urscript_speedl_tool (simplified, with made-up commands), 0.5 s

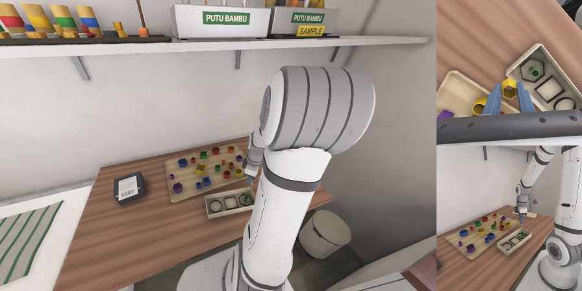R 151 554 438, 0 100 0, -43 0 -90, 25. Base. Camera 645, 0 62 78, 100 0 0

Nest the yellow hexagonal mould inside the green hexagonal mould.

speedl(in_tool([0.005, 0.090, 0.009, 0.00, 0.00, -0.25]), a=5)
rq_move(201)
set_base([0.000, 0.000, 0.000])
